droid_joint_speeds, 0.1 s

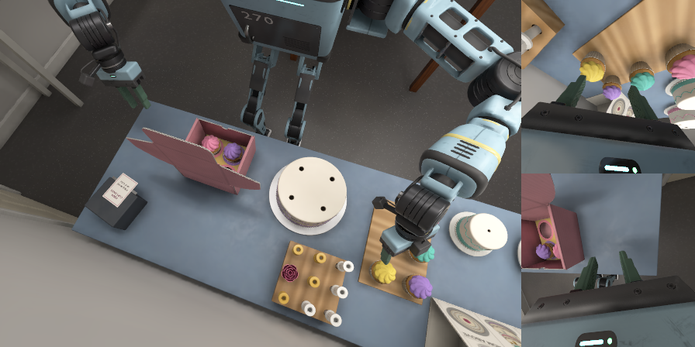R joints 123 80 -101 128 -94 65 43, 428 -318 172, 25 24 -94, 12 -97 -22, 40. L joints 113 63 -97 87 -114 72 -107, 588 499 126, 28 28 -92, -69 72 2, 76. Torso joints 400. Base. Camera 732 191 819, -31 -13 -94, -33 94 -2

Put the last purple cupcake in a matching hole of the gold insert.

[0.00, 0.00, 0.00, 0.00, 0.00, 0.00, 0.00, 0.64, -0.14, -0.18, 0.07, -0.87, 0.22, -0.33, -0.65, 0.31, 0.000, 0.000, 0.000, 0.00]
